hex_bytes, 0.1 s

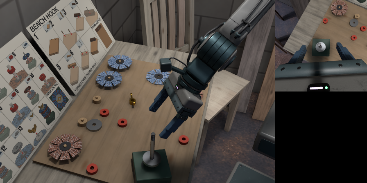R 60 557 544, -53 84 -12, -24 -1 97, 85. Base. Camera 767, 0 65 76, 100 -1 0

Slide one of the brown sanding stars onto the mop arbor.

8B987A86E7EA81C813013800800800
